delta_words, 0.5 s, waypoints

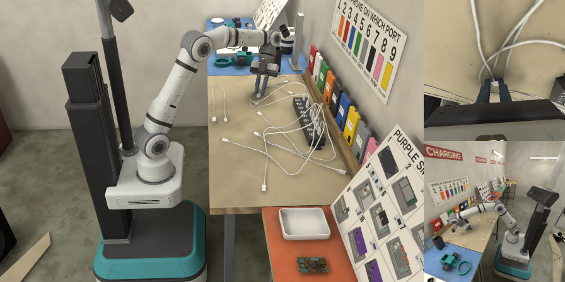R 193 753 1393, -21 83 -52, 92 -1 -38, 17. Base. Camera 772, -1 59 81, 100 1 0

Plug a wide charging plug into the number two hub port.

R up 12 close 17 B500500500
